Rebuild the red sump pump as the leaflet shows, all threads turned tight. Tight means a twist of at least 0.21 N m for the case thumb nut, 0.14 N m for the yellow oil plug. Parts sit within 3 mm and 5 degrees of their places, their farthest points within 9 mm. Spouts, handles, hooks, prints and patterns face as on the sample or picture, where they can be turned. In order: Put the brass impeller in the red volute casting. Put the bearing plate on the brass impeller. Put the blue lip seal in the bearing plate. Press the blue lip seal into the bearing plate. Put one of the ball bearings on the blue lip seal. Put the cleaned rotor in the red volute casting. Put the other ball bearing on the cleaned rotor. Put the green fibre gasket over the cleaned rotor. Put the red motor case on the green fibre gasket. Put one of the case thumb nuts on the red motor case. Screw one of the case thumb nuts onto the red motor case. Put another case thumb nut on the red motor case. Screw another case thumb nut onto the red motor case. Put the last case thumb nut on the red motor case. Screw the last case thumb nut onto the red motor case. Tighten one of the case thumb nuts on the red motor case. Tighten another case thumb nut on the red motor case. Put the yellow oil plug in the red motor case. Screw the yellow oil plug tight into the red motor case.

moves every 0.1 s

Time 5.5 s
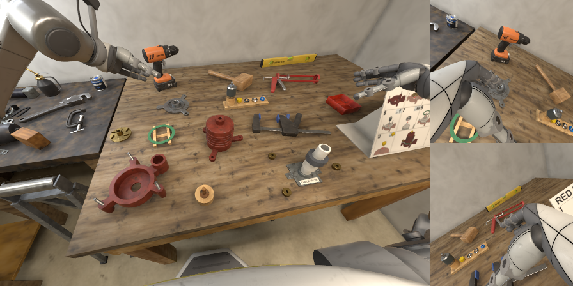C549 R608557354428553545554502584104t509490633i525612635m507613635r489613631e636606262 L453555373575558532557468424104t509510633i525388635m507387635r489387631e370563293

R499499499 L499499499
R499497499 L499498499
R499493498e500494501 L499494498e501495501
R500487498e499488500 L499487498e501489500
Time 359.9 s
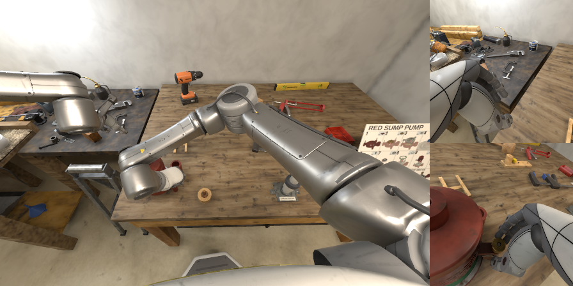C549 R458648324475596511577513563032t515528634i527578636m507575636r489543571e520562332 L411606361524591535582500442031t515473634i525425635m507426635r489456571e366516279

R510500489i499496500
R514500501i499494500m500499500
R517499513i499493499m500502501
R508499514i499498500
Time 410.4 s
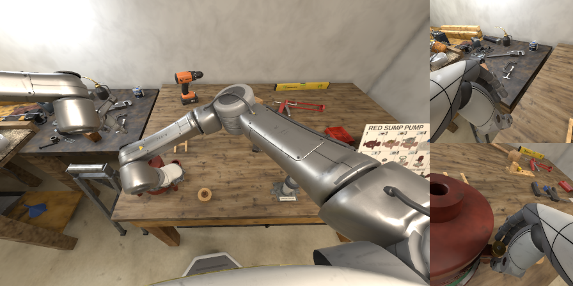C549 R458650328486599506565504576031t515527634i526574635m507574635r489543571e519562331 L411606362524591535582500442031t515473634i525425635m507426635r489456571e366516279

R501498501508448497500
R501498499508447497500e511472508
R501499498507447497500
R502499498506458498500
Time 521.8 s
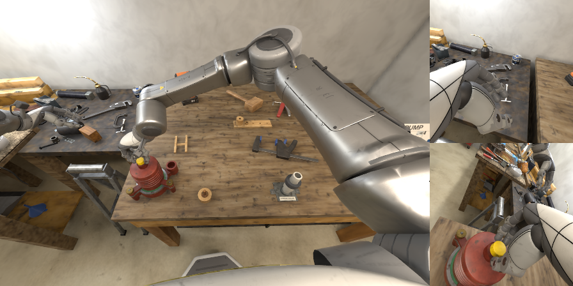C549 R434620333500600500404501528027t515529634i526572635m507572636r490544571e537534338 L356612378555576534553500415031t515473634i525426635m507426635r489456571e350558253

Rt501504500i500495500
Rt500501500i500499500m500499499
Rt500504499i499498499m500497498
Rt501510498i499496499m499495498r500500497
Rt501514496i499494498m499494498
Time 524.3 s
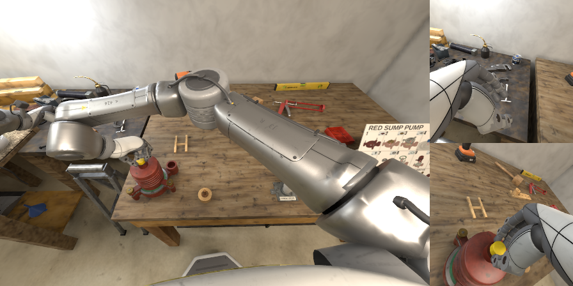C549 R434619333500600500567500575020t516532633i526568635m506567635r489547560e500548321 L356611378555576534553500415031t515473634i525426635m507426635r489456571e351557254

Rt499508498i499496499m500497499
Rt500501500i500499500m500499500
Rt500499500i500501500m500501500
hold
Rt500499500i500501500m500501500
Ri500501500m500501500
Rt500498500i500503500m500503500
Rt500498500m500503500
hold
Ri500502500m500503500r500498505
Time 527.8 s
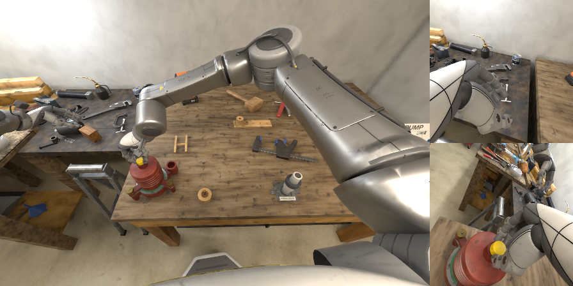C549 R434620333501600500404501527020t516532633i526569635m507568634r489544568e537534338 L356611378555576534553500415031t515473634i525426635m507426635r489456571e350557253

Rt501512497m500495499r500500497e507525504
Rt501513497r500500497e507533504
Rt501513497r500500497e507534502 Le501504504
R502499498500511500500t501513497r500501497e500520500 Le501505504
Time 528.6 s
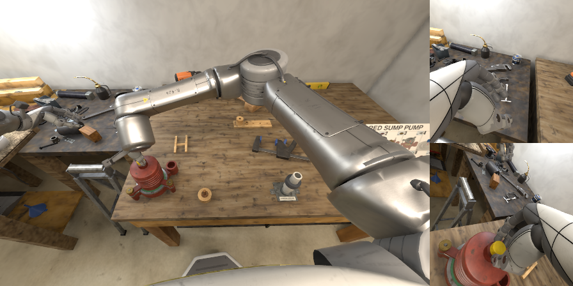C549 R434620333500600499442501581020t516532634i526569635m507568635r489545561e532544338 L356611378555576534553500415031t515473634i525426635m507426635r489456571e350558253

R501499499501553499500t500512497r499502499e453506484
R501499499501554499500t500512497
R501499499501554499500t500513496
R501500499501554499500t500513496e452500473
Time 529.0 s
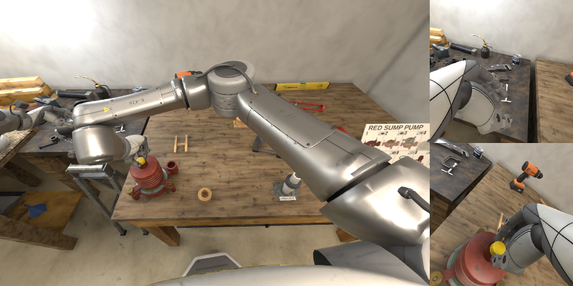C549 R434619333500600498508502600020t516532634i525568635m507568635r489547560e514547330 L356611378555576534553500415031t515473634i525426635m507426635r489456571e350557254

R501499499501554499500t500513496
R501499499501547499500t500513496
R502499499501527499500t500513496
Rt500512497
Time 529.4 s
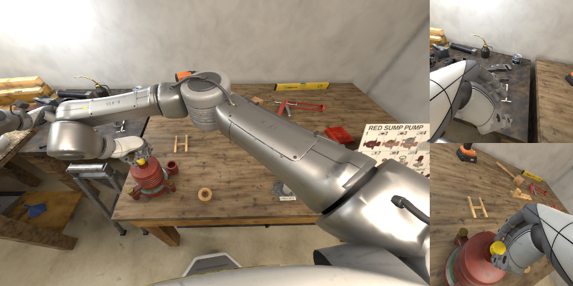C549 R435620333500600499566500575020t516532634i526569635m507568635r488547560e501549322 L356611378555576534553500415031t515473634i525426635m507426635r489456571e351557254

Rt500512497
Rt500512497
Rt500508498i500496499m500497499
Rt500502500i500499500m500499500
Rt500499500i500501500m500501500
hold
Ri500501500m500501500
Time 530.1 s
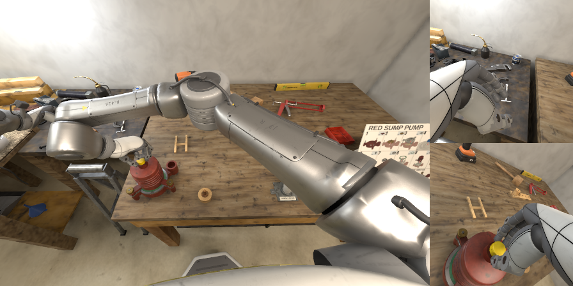C549 R434619333500600500566500575024t515530634i526570635m507570635r488547560e501549322 L356611378555576534553500415031t515473634i525426635m507426635r489456571e350557254

Rt500499500i500501500m500502500
Rt500498500i500503500m500503500
Rt500497500
Rt500498500
Ri500501500m500502500r500498505
R501499499500494501500i500501500m500502500r501497507e499491500 Le501504505
R501499499500474501500r501497507e509478508
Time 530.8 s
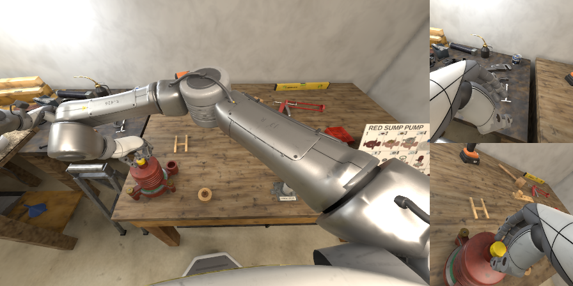C549 R434620333500600500559500580029t515527634i526573635m507573635r489544565e501547322 L356611378555576534553500415031t515473634i525426635m507426635r489456571e351557254

R502499499500455500500i500501500m500501500r500499506
R503499499500448500500
R502499499499447500500r500500503
R502498500499447500500
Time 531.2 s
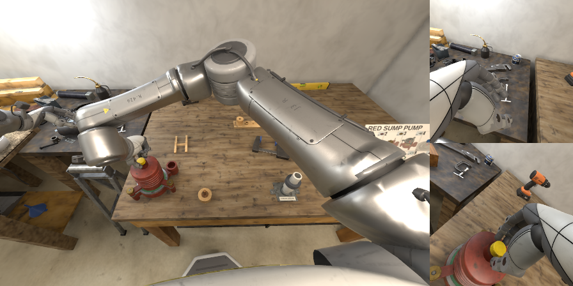C549 R434620333501600500496500600030t515527634i526574635m507574635r489544570e513538330 L356612378555576534553500415031t515473634i525426635m507426635r489456571e350558254

R501498499499446501500
R501499499499446501500
R501499499500448501500
R501499499499453501500
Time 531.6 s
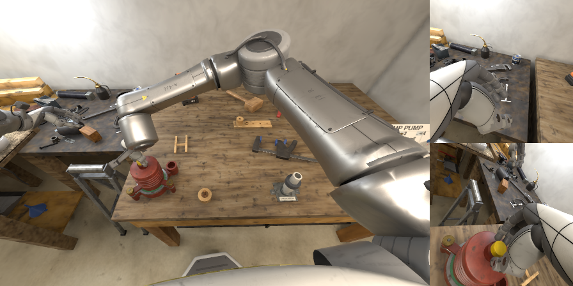C549 R434620333502600500419501559030t515527634i526574635m507574635r489544571e531535337 L356612378555576534553500415031t515473634i525426635m507426635r489456571e350558254

R502499499498457501500e521502506
R501498501499470502500e512500503
R499497502500487502500
hold
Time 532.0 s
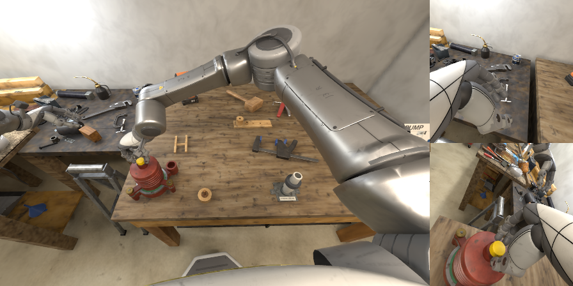C549 R434620333501600501404501527030t515527634i526574635m507574635r489544571e537534338 L356611378555576534553500415031t515473634i525426635m507426635r489456571e350557253

hold
hold
Rt501503500i500497500m500497500
Rt501505500i500496500m500495500
Ri500496500
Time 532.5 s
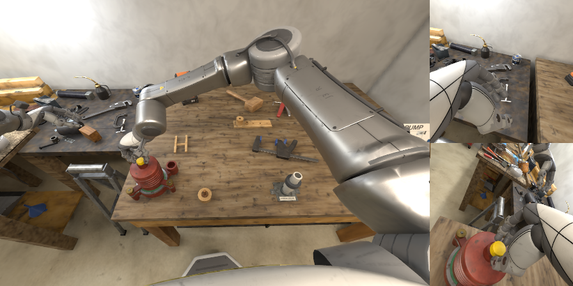C549 R434620333501600500404501527026t515530634i526572635m507572635r489544571e537535338 L356611378555576534553500415031t515473634i525426635m507426635r489456571e350557253

Rt500499500i499500500m500500501
Rt500504499i499499500m500500499
Rt501509497i499497499m500497498r500500497
Rt501515496i500493498m500493497
Rt501514496r500500497
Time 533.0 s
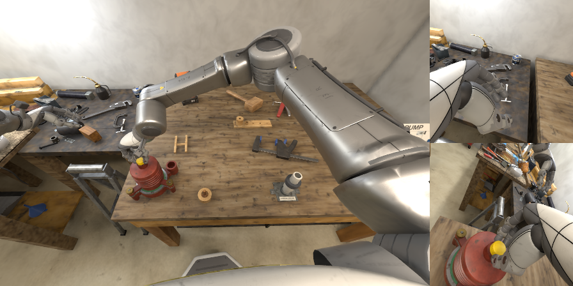C549 R434620333501600500404501527021t516532633i525569635m507568634r489544569e537535338 L356611378555576534553500415031t515473634i525426635m507426635r489456571e350557253

Rt501513497r500500497e501508501
Rt501512497r500500497e505521503
R501499498t501513497i499495499m500497499r500500497e509532504
Rt501513497r500501497e510536504
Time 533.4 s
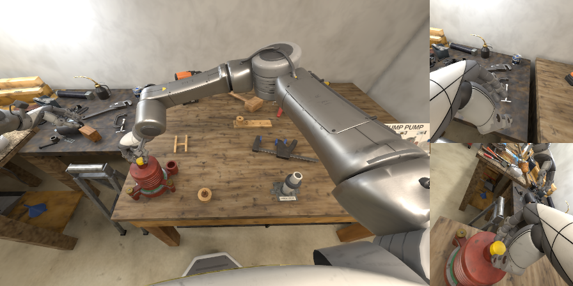C549 R434619333501600500404501527020t516532634i526569635m507568634r489544565e540541339 L356611378555576534553500415031t515473634i525426635m507426635r489456571e350557253

R501499498500510500500t501513497r500501497e502523501
R501499498500528500500t501513497r500501497
R501499498500541500500t501512497m499496499e478495495
R500499498501549500500t501512496r500501498
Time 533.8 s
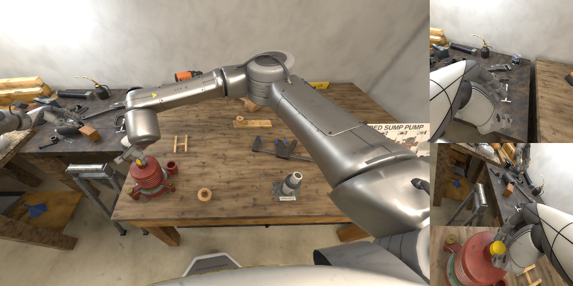C549 R434620333501600499425501566020t516533634i526569635m507568634r489545562e537545339 L355611378555576534553500415031t515473634i525426635m507426635r489456571e350558253

R500499498501552500500t501512496
R500499499501554500500t501512496r500502499
R500499499501554499500t501512497
R501499499501554499500t501513497
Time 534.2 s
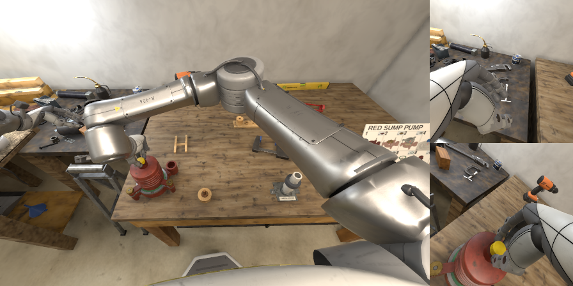C549 R434620333499600498496502600020t516532634i526569635m506567634r489547560e519546333 L356611378555576534553500415031t515473634i525426635m507426635r489456571e350558254

R501499498501554499500t501513497e453501474
R501499499501554499500t501513497e453500470
R501499499501549499500t501513496
R501499499501529499500t501513496
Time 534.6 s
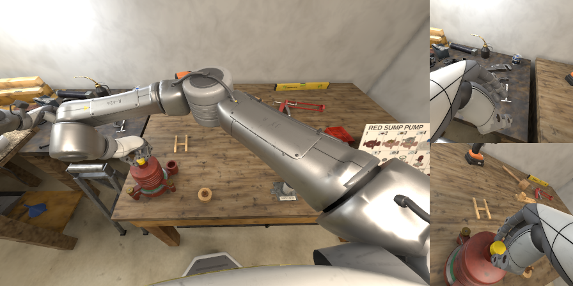C549 R434619333500600499564501577019t516533634i526569635m506568635r489547560e502547323 L356611378555576534553500415031t515473634i525426635m507426635r489456571e351557254

Rt501514496i499493498m500494498
R502499500500502500500t501513497i499492498
Rt501513497
Rt501514496
Rt501510498i499495499m500496499
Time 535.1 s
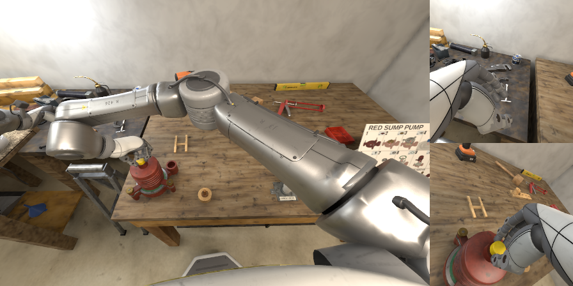C549 R434619333500600499567501575019t516532634i526569635m506567635r489547560e500548321 L356611378555576534553500415031t515473634i525426635m507426635r489456571e350557254

Rt500503500i500499500m500499500
Rt500499500i500501500m500501500
hold
Rt500499499
R502499499i500501500m500501500
Rt500497500i500504500m500504500
hold
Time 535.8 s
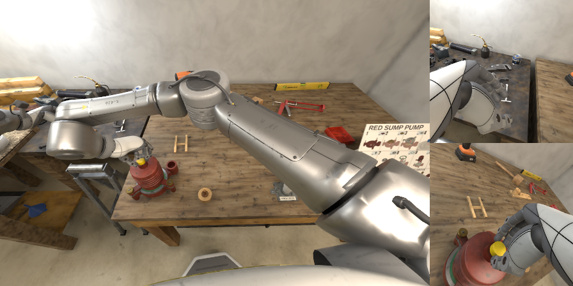C549 R434619333500600499567501575026t515529634i526572635m506571635r489547560e500548321 L356611378555576534553500415031t515473634i525426635m507426635r489456571e351557254

Ri500502500
Rm500502500r500498504
R501499499501495500500r500499505
R501499499501475501500i500501500r500499506e509482507
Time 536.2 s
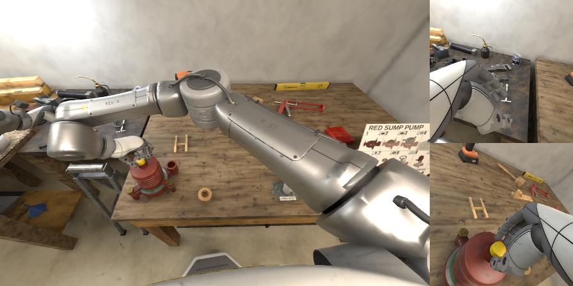C549 R434620333500600500560500580029t515528634i526573635m506573635r489546564e501548322 L356611378555576534553500415031t515473634i525426635m507426635r489456571e351557254

R502499499500456501500r500499506
R503499499500448500500r500499505
R503499499499447500500r500498504
R502498500499447500500
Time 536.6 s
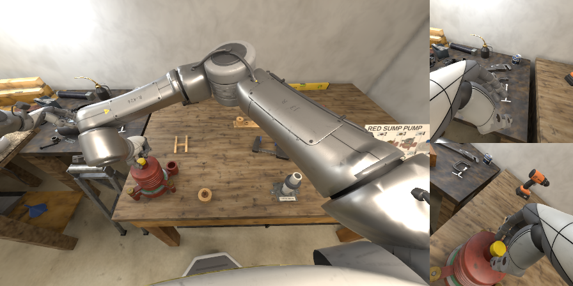C549 R434621333501600499487501599030t515527634i526574635m506574635r489544570e513538330 L356612378555576534553500415031t515473634i525426635m507426635r489456571e350558254

R501498499500447500500
R500499499500447501500r500500501
R501499499499448501500
R502498499499452501500
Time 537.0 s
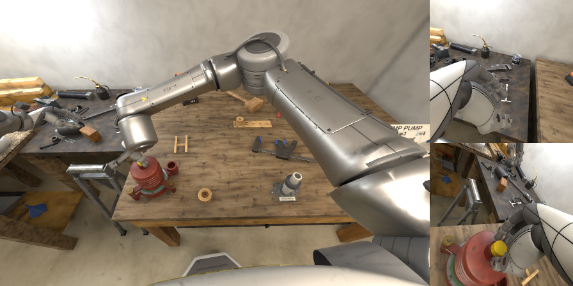C549 R434621333502600500426501567030t515527634i526574635m506574635r489543571e531536337 L356612378555576534553500415031t515473634i525426635m507426635r489456571e350558254

R502498499499457501500e524504507
R500498500499468502500e512501503
R499498501499485502500m501501501
R500498501
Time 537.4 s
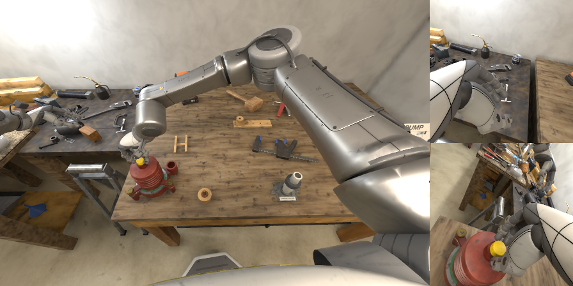C549 R434620333501600500404501527030t515527634i526574635m507574635r489544571e537534338 L356611378555576534553500415031t515473634i525426635m507426635r489456571e350557253

hold
hold
Rt501504500i500497500m500496500
Rt501505500i500495500m500494500
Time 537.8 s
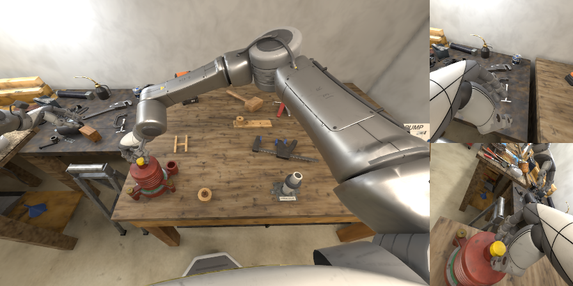C549 R434620333500600500404501527027t515529634i526573635m507573636r489544571e538535339 L356611378555576534553500415031t515473634i525426635m507426635r489456571e350557253

Rt501505500
Rt500501500i500499500m500499500
Rt500505498i499499499m500498498r500500499
Rt501511497i499496499m499496498r500500497
Rt501514496i499495498m499494497
Rt501513497i499495499r500500497
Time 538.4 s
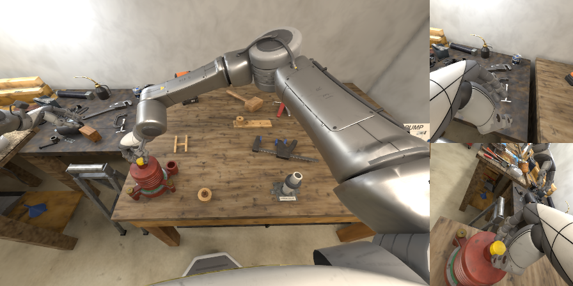C549 R434620333500600500404501527021t516532634i525570635m507569635r489544570e538535339 L356611378555576534553500415031t515473634i525426635m507426635r489456571e350557253

Rt501513496i499494498r500500497e500508501
R500499498t501513497i499494499m500496499r500500497e505521503
Rt501513497r500500497e506532504
Rt500513496r500501497e509535503
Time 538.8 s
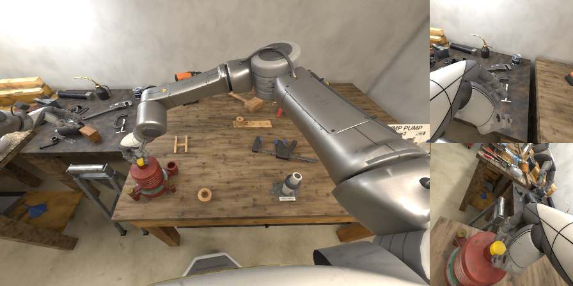C549 R434621333501600500404501527020t516532634i525569635m506567634r489544566e540543340 L356613378555576534553500415031t515473634i525426635m507426635r489456571e350558254

R501499498500509500500t500514496r500501497e502524500
R501499498500526499500t500514496r500501497
R501500498500540500500t500513496r500501497
R501499498501548500500t500513496e468496492
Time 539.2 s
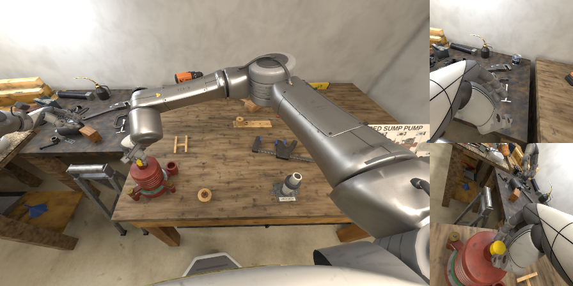C549 R434621333500600499418501558020t516533634i525569635m506568635r489545562e537546339 L356612378555576534553500415031t515473634i525426635m507426635r489456571e350558253

R500499498501552500500t500513496r500501498
R500499499501554500500t500513496r500501499
R500499499501554499500t500513496
R501499499501555499500t500514496
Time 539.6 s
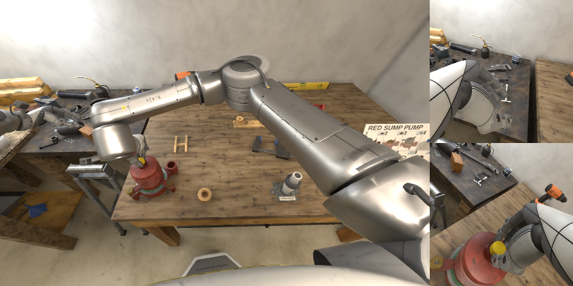C549 R434620333499600498474501597020t516532634i525569635m506567634r489546560e519546333 L356611378555576534553500415031t515473634i525426635m507426635r489456571e350557254

R501499499501554499500t500514496e453502474
R501499499501554499500t499514496e455500472
R501499499501551499500t499513496
R501498499501531499500t499513496
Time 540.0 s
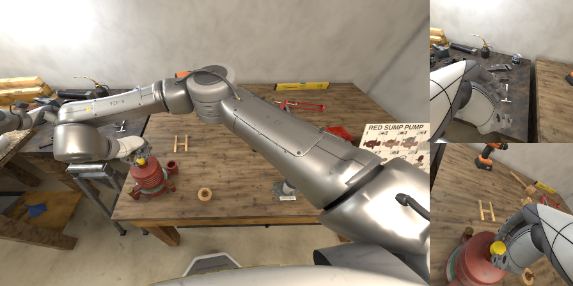C549 R434619333499600499559501581020t516532634i525569635m506568635r489546560e502547323 L356611378555576534553500415031t515473634i525426635m507426635r489456571e350557254

R502499499500511499500t499513496
Rt499512497
Rt499512497i499494498
Rt499508498i500496499m500498499
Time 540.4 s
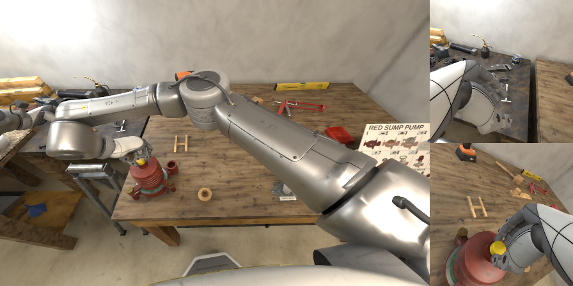C549 R434620333500600499566500575020t516532634i526569635m506568635r489546560e501548321 L356611378555576534553500415031t515473634i525426635m507426635r489456571e350557254

Rt500503500i500499500m500499500
Rt500500499i500501500m500501500
Rt500499500
Ri500501500m500501500
Rt500499500i500501500m500502500
Rt500498500i500503500m500503500
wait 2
Rm500502500r500498504
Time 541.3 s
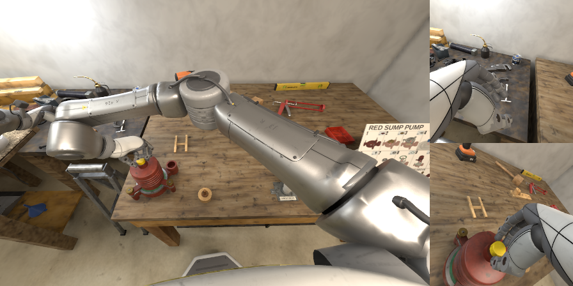C549 R434619333500600499566500575028t515528634i526573635m506572635r489546560e500548321 L356611378555576534553500415031t515473634i525426635m507426635r489456571e350557254

R501499499501497500500t500499500r500499506
R501499500500478501500r500499506e507483507
R502499500500457501500r500499506
R503498499500448500500i500501500r500499505
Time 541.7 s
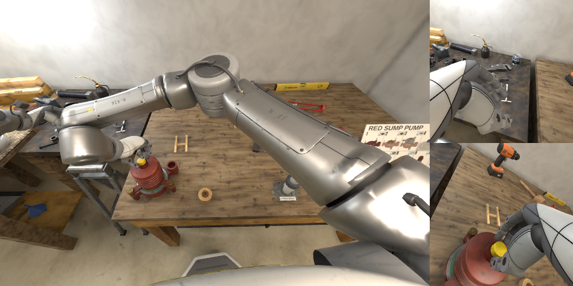C549 R435620333500600500539500592029t515528634i526573635m506573635r489545567e506542325 L356612378555576534553500415031t515473634i525426635m507426635r489456571e351557254

R503498499500447500500m501501500r500499504
R502498499500447500500
R501499499499447501500r500500501
R501499499499447501500r500500501
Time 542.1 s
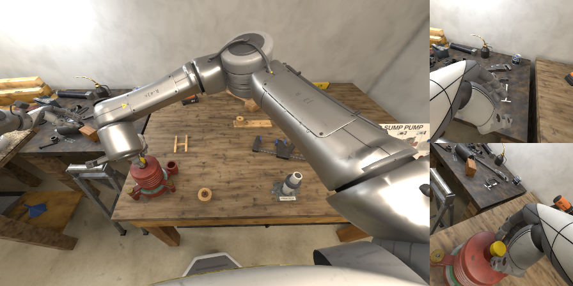C549 R434620333501600500451501587030t515528634i526574635m507574635r489544571e522535334 L356611378555576534553500415031t515473634i525426635m507426635r489456571e350557254

R501499499499448501500
R501498499499451501500
R502499499499456501500e522504507
R501498500499467501500e512498503
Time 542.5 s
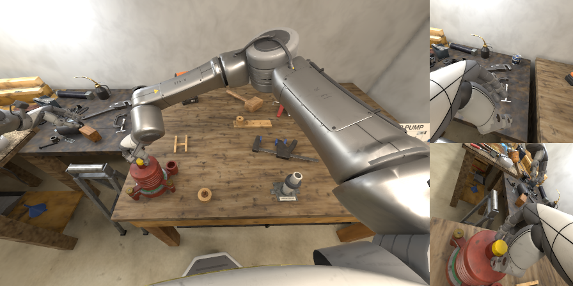C549 R434620333502600500406502535030t515528634i526574635m507574635r489544571e535535338 L356611378555576534553500415031t515473634i525426635m507426635r489456571e350557253

R499497501500484502500
hold
hold
hold
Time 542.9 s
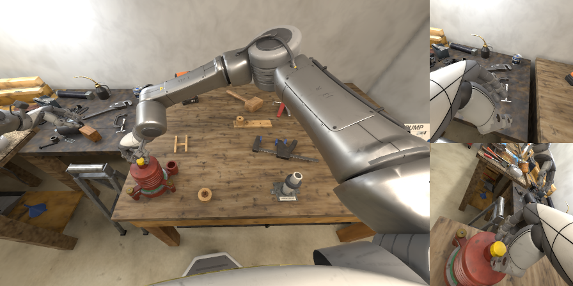C549 R434620333501600500404500527030t515528634i526574635m507574635r489544571e537534338 L356611378555576534553500415031t515473634i525426635m507426635r489456571e350557253

Rt500502500i500497500m500498500 L502498499
Rt501504500i500495500m500496500
hold
Rt501503500i500496500m500496500
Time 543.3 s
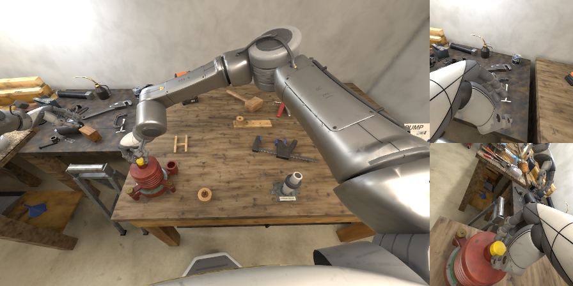C549 R434620333500600500404500527023t515530634i526570635m507570635r489544571e537535338 L356611378555576534553500415031t515473634i525426635m507426635r489456571e350557253

Ri500499500m499500500
Rt500507498i499497499m499498499r500500498
Rt501512496i499495498m499496498r500500497
Rt501513496r500500497
Rt501513497i499493498m500495499r500500497e501508501
Rt501512497m500496499r500500497e505520503
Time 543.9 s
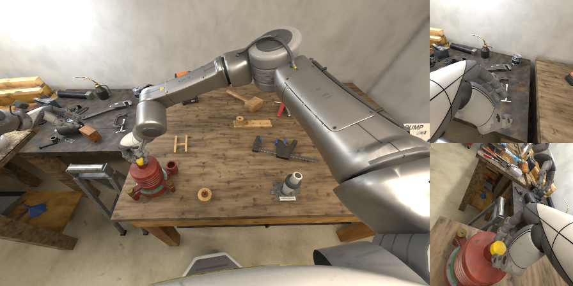C549 R434620333500600500404500527020t516532633i525569635m506568634r489544568e537535339 L356611378555576534553500415031t515473634i525426635m507426635r489456571e350557253

Rt500512497r500500497e508531504
Rt501513497r500500497e509535504
R501499498500507500500t500513497i499494499r500501497e504527501
R502499498500524500500t500513497r500501497
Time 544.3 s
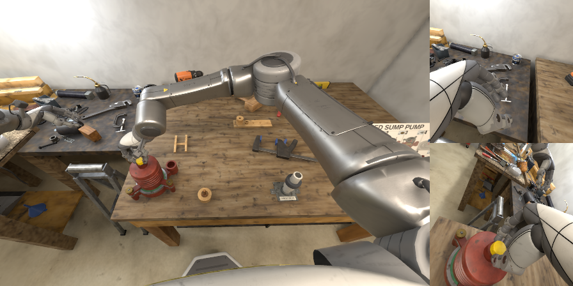C549 R434619333500600500405501531020t516532634i525569635m506568634r489544564e541547340 L356611378555577534553500415031t515473634i525426635m507426635r489456571e350557253

R501499498500539500500t500512497r500501497
R500499498500547500500t500511497i499493498e469496492
R501499499501552499500t500512497r500501498
R501499499501554499500t500512497
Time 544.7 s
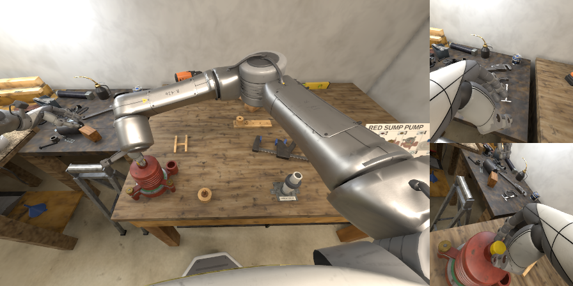C549 R434620333500600498445501583020t516533634i526569635m506568634r489545561e529545337 L356611378555576534553500415031t515473634i525426635m507426635r489456571e350557253

R501499499501554499500t500512497r500502499
R501499499501554499500t500512496
R501499499501554499500t500512496e452504474 Le501504505
R501499499501554499500t500512496e454501471 Le501504505
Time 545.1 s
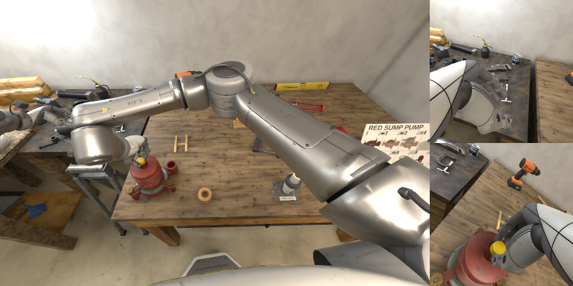C549 R434620333499600498523502597020t516532634i526569635m506568634r489547560e511546329 L356611378555576534553500415031t515473634i525426635m507426635r489456571e350557254

R501499499501551499500t500512496
R502499499501533499500t500512497
R502499499501513499500t500513497i499493498m500495499
Rt500513497
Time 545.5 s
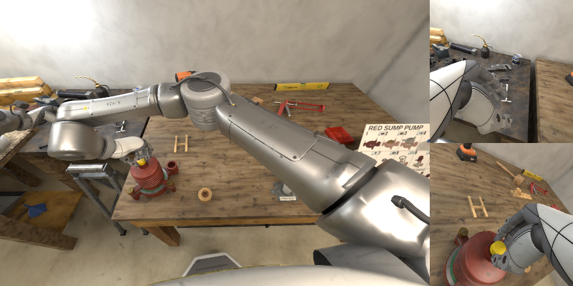C549 R435620333500600499566501575020t516532634i526569635m506568634r489547560e501549322 L356612378555576534553500415031t515473634i525426635m507426635r489456571e351557254

Rt500513496m500495498
Rt500511497i499494498m500496498
Rt500504499i500498499m500499499
Rt500499500i500501500m500501500
hold
Rt500499500i500501500m500501500
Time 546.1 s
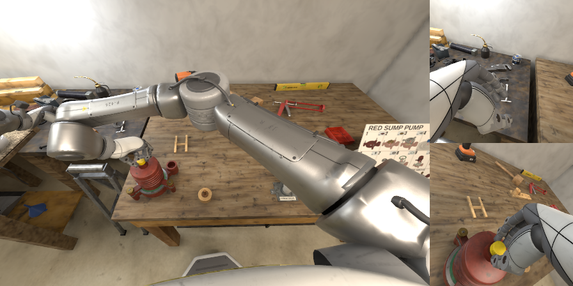C549 R434620333500600500567500575023t515530634i526570635m506569634r489547560e500549321 L356611378555576534553500415031t515473634i525426635m507426635r489456571e350557254

Ri500501500m500501500
Rt500498500i500503500m500503500
Rt500497500i500503500m500503500
hold
Rm500502500r500498504
R502499499500497500500i500501500r500499505
